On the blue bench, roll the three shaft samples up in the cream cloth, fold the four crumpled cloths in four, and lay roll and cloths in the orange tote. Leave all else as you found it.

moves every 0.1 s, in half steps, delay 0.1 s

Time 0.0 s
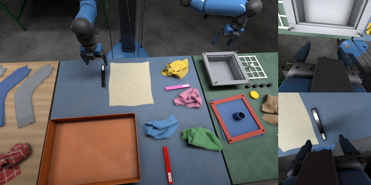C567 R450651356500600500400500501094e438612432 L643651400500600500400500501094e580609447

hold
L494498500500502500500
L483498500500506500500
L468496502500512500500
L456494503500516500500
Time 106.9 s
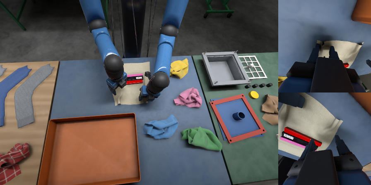C567 R482662323500600500436500423069e453622395 L517674311477597499403477494036e548622390

R510500530500464500500
R514500531500464500500
R517500527500464500500
R522502528501464502504
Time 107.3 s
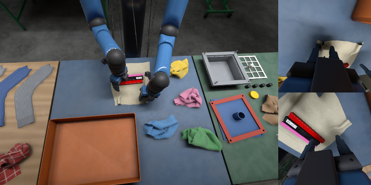C567 R484662330500600499460500408072e452623400 L517674311477597499403477494036e548622390

R524502527500464500500
R522502528500464500500
R522504528500464500500
R521504526500466500503
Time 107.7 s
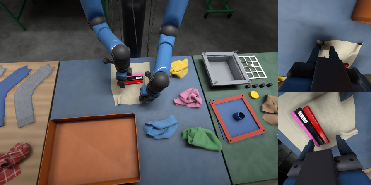C567 R489663336500600499487499401076e451624404 L517674311477597499403477494036e548622390

R518506523502470499500
R514510518502476499500
R508516510500486500500
R503520503
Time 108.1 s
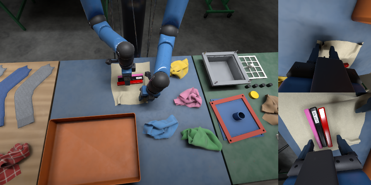C567 R493664341500600500510500400079e450624406 L517674311477597499403477494036e548622390

hold
R501504502
hold
hold
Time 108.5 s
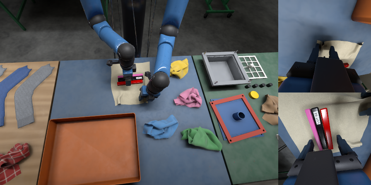C567 R493667342500600500512500401079e450624407 L517674311477597499403477494036e548622390

R500502500 L502502499
R500506500 L503500497500500500496
R500510500 L504496494
R500514500 L507496491500500500495
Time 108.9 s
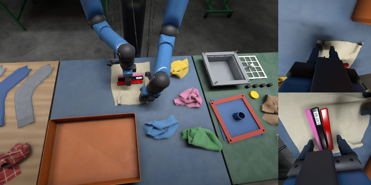C567 R493668342500600500511500401079e450624407 L517674311477597499403477494036e548621389

R501518502500498500500 L509498486
R501522502 L508500482
R501520502 L508500482
R500516500 L507500486
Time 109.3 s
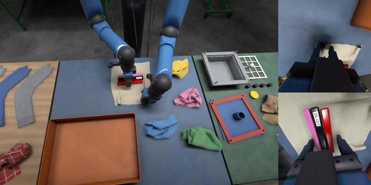C567 R493673342500600500512500401079e449624408 L519674307477597499403477494031e548620386

R498512501 L504500490
R499508503 L502500495
L501500497
hold
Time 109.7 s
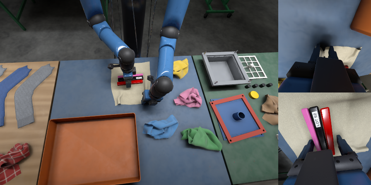C567 R493675342500600500512500401079e449624408 L520674306477597499403477494031e548620385

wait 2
R500500500500500500460 L500500500500500500469
R500500500500500500460
R500500500500500500460
R500498500500500500460
R500498500500500500460
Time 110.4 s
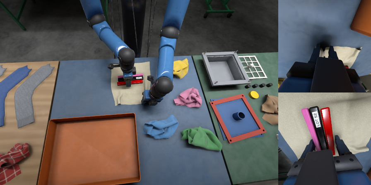C567 R493675342500600500512500401061e449624408 L520674306477597499403477494026e548620385

R500500500500500500460
R500500500500500500460
R500498500500500500460
hold
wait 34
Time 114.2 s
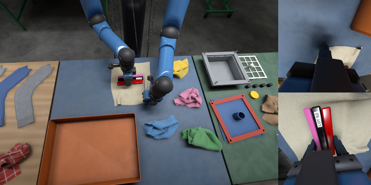C567 R493675342500600500512500401058e449624408 L520674306477597499403477494002e548620385

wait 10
R500496500
R500490500
R501488491
R501490480
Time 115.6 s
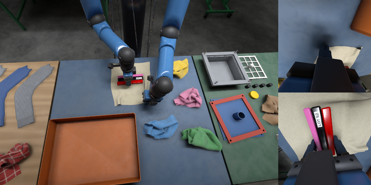C567 R493673342500600500512500401058e449624408 L520674306477597499403477494002e548620385

R499494470
R500496461
R499498460
R499498460
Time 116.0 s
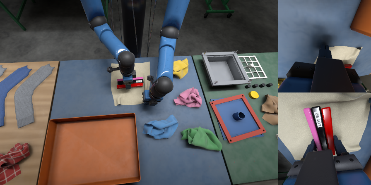C567 R493672335500600500512500401058e452624403 L520674306477597499403477494002e548620385

R499502466
R499506477
R500508489
R501508497
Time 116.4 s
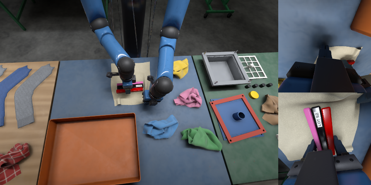C567 R493673328500600500512500401058e454623398 L520674305477597499403477494002e548620385

hold
hold
hold
R500500500
hold
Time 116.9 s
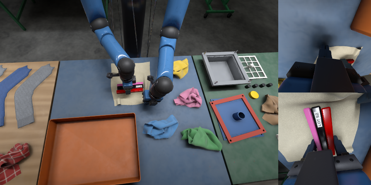C567 R493674328500600500512500401058e454623398 L520674306477597499403477494002e548620385

hold
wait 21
R500494500
R503490501
R512492502
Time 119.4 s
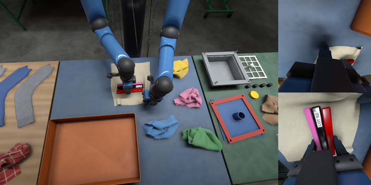C567 R493674328500600500512500401058e454623398 L520674306477597499403477494002e548620385

R520498503
R516504502
R507506501
hold
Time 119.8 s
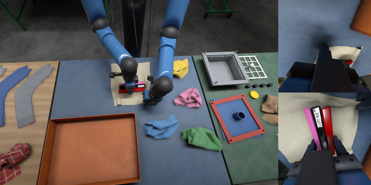C567 R496674329500600500512500401058e456622397 L520674306477597499403477494002e548620385

hold
R500500500
R500500500
hold
R500500500500500500512
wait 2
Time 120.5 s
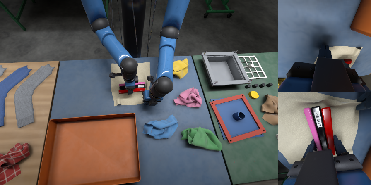C567 R496675329500600500512500401058e456622397 L520674306477597499403477494002e548620385

hold
hold
hold
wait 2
R498490501
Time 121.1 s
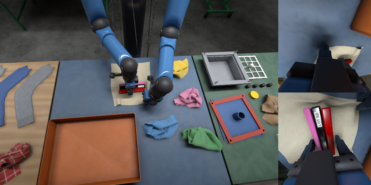C567 R496674329500600500512500401070e456622397 L520674306477597499403477494002e548620385

R498480501
R497466499500502500500
R494458496500506500495
R487464490500518500500
